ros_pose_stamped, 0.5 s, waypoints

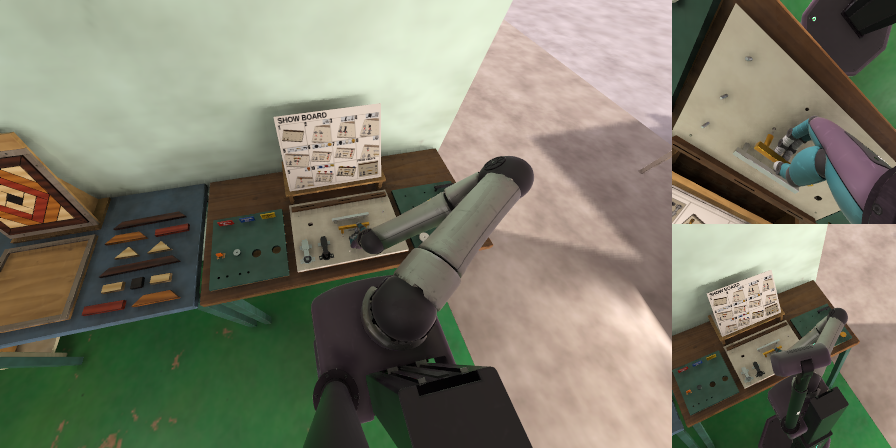R 430 -39 942, 93 4 -36, -36 -2 -93, 6, tips 15 37 124, 23 57 125, 6 57 126, -10 43 56, -22 42 50. Base. Head -12 60. Camera 7 139 1751, 49 -10 -87, -20 -98 0
pose: {position: {x: 0.4302, y: -0.0394, z: 0.9423}, orientation: {x: -0.598, y: 0.570, z: -0.391, w: 0.406}}
gripper: {position: 0.0056}
thumb: {thumb_x: 0.0148, thumb_y: 0.0367, thumb_z: 0.1244}
index: {index_x: 0.0234, index_y: 0.0574, index_z: 0.1251}
middle: {middle_x: 0.0059, middle_y: 0.0572, middle_z: 0.1257}
ring: {ring_x: -0.0105, ring_y: 0.0432, ring_z: 0.0555}
little: {little_x: -0.0222, little_y: 0.0415, little_z: 0.0505}
base: {forward: 0.0000, left: 0.0000, turn_left: 0.000}
head: {pan: -0.201, tilt: 1.049}

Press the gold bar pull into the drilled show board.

pose: {position: {x: 0.4285, y: -0.0400, z: 0.9362}, orientation: {x: -0.609, y: 0.567, z: -0.369, w: 0.414}}
gripper: {position: 0.0000}
thumb: {thumb_x: 0.0169, thumb_y: 0.0568, thumb_z: 0.1170}
index: {index_x: 0.0214, index_y: 0.0479, index_z: 0.1212}
middle: {middle_x: 0.0054, middle_y: 0.0457, middle_z: 0.1202}
ring: {ring_x: -0.0107, ring_y: 0.0434, ring_z: 0.0553}
little: {little_x: -0.0217, little_y: 0.0415, little_z: 0.0509}
